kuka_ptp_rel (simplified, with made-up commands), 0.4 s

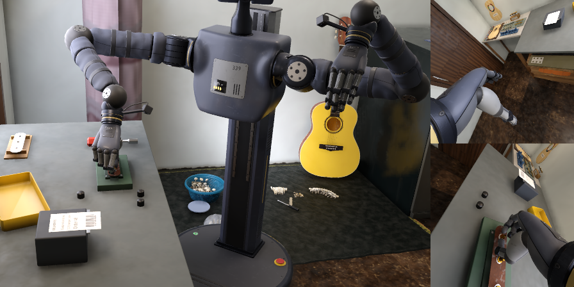R joints 102 55 -119 120 54 -45 57, 505 -176 37, -1 0 -100, 91 42 -1, 6, tips 18 32 106, 18 62 108, 7 44 74, -10 40 66, -22 39 59. L joints 21 92 27 117 97 -99 29, 374 410 346, 0 0 -100, -100 0 0, 96, tips 15 12 123, 21 -106 124, 4 -106 125, -13 -107 122, -28 -104 102. Torso joints 586. Camera 1607 669 740, -83 -39 -40, -45 89 6

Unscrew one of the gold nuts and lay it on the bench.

R: PTP_REL {A1 -8.27, A2 -10.93, A3 9.63, A4 0.72, A5 -5.68, A6 -37.30, A7 46.77}
R: GRIP(6.8)
L: PTP_REL {A1 0.11, A2 -0.43, A3 -0.06, A4 0.39, A5 -0.31, A6 -0.19, A7 0.19}
SET_torso({t1 2.3})
